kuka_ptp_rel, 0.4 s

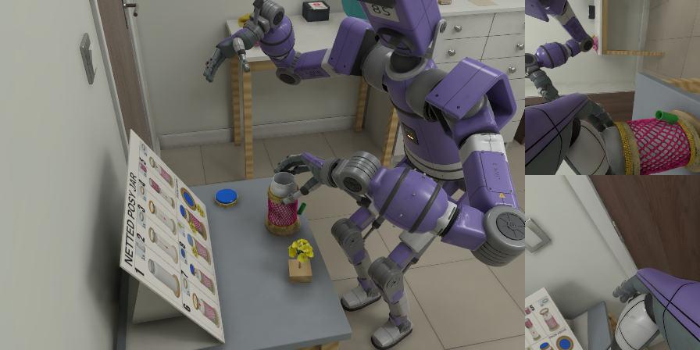R joints 52 60 28 132 -107 91 -81, 473 -299 1062, 47 72 -51, 73 -64 -23, 96, tips 15 -12 123, 21 106 124, 4 106 125, -13 107 122. L joints 85 58 -53 126 92 -42 -81, 485 50 903, 69 -39 -60, 46 89 -5, 73, tips 15 -1 124, 21 -91 125, 4 -89 125, -13 -84 122. Torso joints 304. Camera 933 779 1588, -37 -70 -60, -88 47 0

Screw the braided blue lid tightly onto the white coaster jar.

L: GRIP(88.1)
L: SET_thumb({thumb_x -0.1, thumb_y 5.1, thumb_z 0.0})
L: SET_index({index_x 0.0, index_y -7.1, index_z 0.0})
L: SET_middle({middle_x 0.0, middle_y -7.7, middle_z 0.0})
L: SET_ring({ring_x 0.0, ring_y -13.2, ring_z 0.0})
